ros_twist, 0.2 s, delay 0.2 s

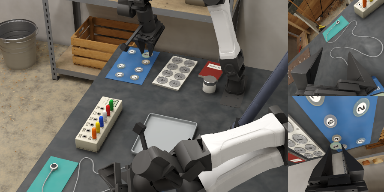R 404 -356 871, -8 -33 -94, 98 -22 -1, 31. L 283 306 929, 81 -5 -59, -48 -63 -61, 75. Camera -44 1095 1816, 24 -76 -60, -95 -31 1

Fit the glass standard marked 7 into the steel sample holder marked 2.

right_twist: {linear: {x: -0.223, y: 0.008, z: -0.009}, angular: {x: 0.02, y: 0.03, z: -0.14}}
right_gripper: {position: 0.031}
left_twist: {linear: {x: 0.000, y: 0.000, z: 0.000}, angular: {x: 0.00, y: 0.00, z: 0.00}}
left_gripper: {position: 0.075}
